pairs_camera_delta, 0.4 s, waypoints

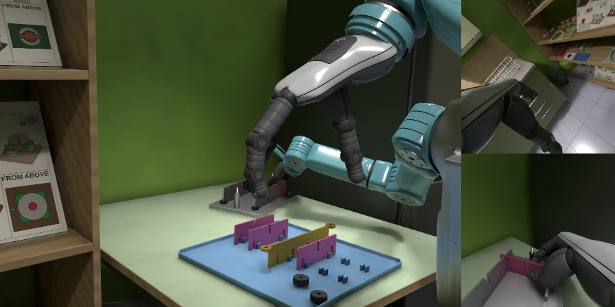R 128 92 1473, -53 65 54, 56 -21 80, 12, tips 16 32 124, 22 59 125, 4 59 125. L 75 22 474, -2 98 18, 91 -6 42, 96, tips 15 12 123, 21 -106 124, 4 -106 125. Base. Camera 400, 3 -98 -18

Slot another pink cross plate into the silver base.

R: position x=+0 y=-8 z=-1 grip=+5 thumb thumb_x=+0 thumb_y=-2 thumb_z=+0 index index_x=+0 index_y=+4 index_z=+0 middle middle_x=+0 middle_y=+3 middle_z=+0 | base forward=+0 left=+0 turn_left=+0.0
